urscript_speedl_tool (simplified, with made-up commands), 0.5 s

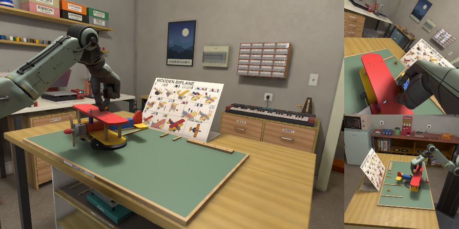R -250 160 809, -1 100 1, 32 -1 95, 8, tips 15 38 148, 25 76 150, 8 54 85, -14 50 75. Base. Camera 332, 1 22 98, 100 -5 0

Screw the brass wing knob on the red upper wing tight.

speedl(in_tool([0.000, 0.001, 0.001, 0.00, 0.00, 0.00]), a=5)
rq_move(221)
set_thumb([-0.006, -0.025, 0.004])
set_index([-0.001, 0.024, 0.004])
set_middle([0.000, 0.000, 0.000])
set_ring([0.000, 0.000, 0.000])
set_base([0.000, 0.000, 0.000])
